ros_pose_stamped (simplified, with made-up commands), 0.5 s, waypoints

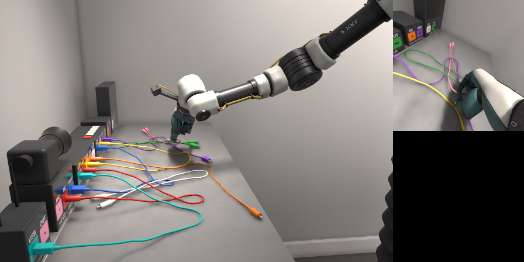R 299 -744 819, 20 -13 -97, -56 -83 0, 0, tips 17 41 106, 19 53 108, 7 44 65, -10 41 58, -22 41 53. Base. Camera 841 116 1132, -58 -77 -26, -80 60 0
pose: {position: {x: 0.2988, y: -0.7440, z: 0.8189}, orientation: {x: 0.950, y: -0.289, z: 0.114, w: 0.035}}
gripper: {position: 0.0000}
thumb: {thumb_x: 0.0175, thumb_y: 0.0414, thumb_z: 0.1061}
index: {index_x: 0.0190, index_y: 0.0531, index_z: 0.1083}
middle: {middle_x: 0.0068, middle_y: 0.0440, middle_z: 0.0653}
ring: {ring_x: -0.0098, ring_y: 0.0406, ring_z: 0.0580}
little: {little_x: -0.0216, little_y: 0.0406, little_z: 0.0527}
base: {forward: 0.0000, left: 0.0000, turn_left: 0.000}

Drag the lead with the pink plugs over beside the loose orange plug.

pose: {position: {x: 0.3126, y: -0.7307, z: 0.8359}, orientation: {x: 0.956, y: -0.269, z: 0.115, w: 0.032}}
gripper: {position: 0.0004}
thumb: {thumb_x: 0.0237, thumb_y: 0.0692, thumb_z: 0.0788}
index: {index_x: 0.0271, index_y: 0.0237, index_z: 0.0787}
middle: {middle_x: 0.0068, middle_y: 0.0450, middle_z: 0.0629}
ring: {ring_x: -0.0103, ring_y: 0.0423, ring_z: 0.0558}
little: {little_x: -0.0214, little_y: 0.0412, little_z: 0.0513}
base: {forward: 0.0001, left: -0.0001, turn_left: 0.000}
